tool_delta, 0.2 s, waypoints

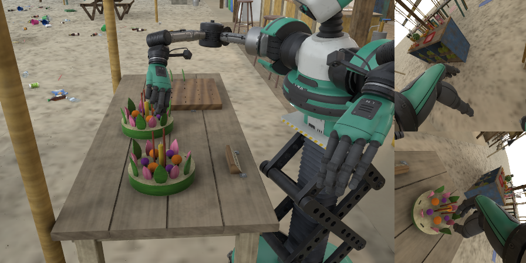R -127 420 990, -27 96 -2, 33 7 -94, 23, tips 15 28 124, 24 66 125, 6 66 125, -10 40 66, -21 39 60. L 257 331 502, 1 100 0, 73 0 68, 96, tips 15 12 123, 21 -106 124, 4 -106 125, -13 -107 122, -28 -104 102. Base. Camera 612, 0 45 89, 100 0 0

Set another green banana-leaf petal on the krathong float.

R471447514510502534501t500500500i500500500m500500500r500500500l500500500 L500499500 B500500500
